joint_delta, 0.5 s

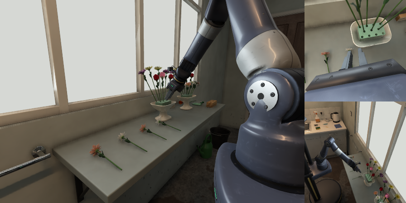R joints 54 35 93 40 23 -77, 429 -415 176, 52 -29 -81, -23 -95 20, 20. Torso joints 539. Base. Camera 205 390 324, 36 -91 -21, -93 -37 0

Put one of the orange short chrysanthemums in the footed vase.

R431495471161631873500 B500500500
